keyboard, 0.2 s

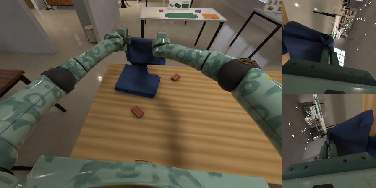R 116 304 632, 13 31 94, -4 95 -31, 8. L -81 304 682, 24 31 92, 7 -95 30, 7. Base. Camera 1422, 0 80 60, 100 0 0

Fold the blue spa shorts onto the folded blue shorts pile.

R> a2 f14 s8 k1 e1 L> a3 f14 s8 k1 x1
